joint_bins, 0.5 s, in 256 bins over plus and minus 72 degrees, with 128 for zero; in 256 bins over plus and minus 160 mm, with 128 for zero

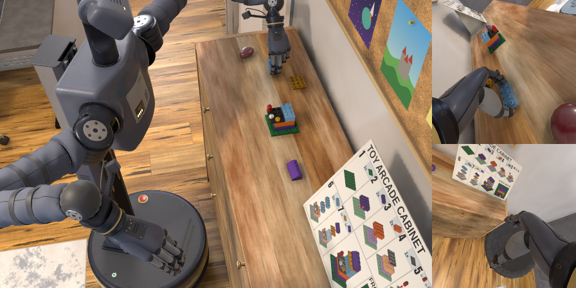R joints 60 119 -33 109 114 -75 2, 337 -509 277, 0 0 -100, 100 0 0, 96, tips 15 -12 123, 21 106 124, 4 106 125, -13 107 122, -28 104 102. L joints 99 81 -107 89 127 -67 -72, 468 426 23, 0 0 -100, -35 94 0, 60, tips 15 -7 124, 24 -82 125, 6 -83 126, -10 -40 66, -21 -40 59. Torso joints 706. Base. Camera 606 -930 1187, -17 62 -77, 97 22 -4

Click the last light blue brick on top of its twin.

128 128 128 128 128 128 128 255 128 128 128 128 128 128 128 128 128 128 128 128 128 128 128 129 128 129 128 127 126 130 117 129 118 127 127 132 128 128 132 127 128 128 125 128 128 125 128 128 128 128
